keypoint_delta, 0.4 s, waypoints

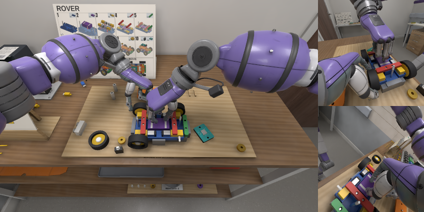R 8 378 263, 1 100 1, -97 1 -26, 6, tips 15 33 123, 15 66 125, 7 44 75, -10 40 66. L -62 397 323, -1 86 -50, -100 0 3, 38, tips 12 -11 124, 15 -84 126, 6 -45 63, -10 -43 55. Base. Head 0 50. Camera 1256, 0 77 64, 100 0 0

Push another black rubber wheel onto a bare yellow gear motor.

R500491500506501502494501499t500494502i500501500m500500500r500500501 L500493505489501500511501499t502507500i500493500m500500506r500503508 B500500500
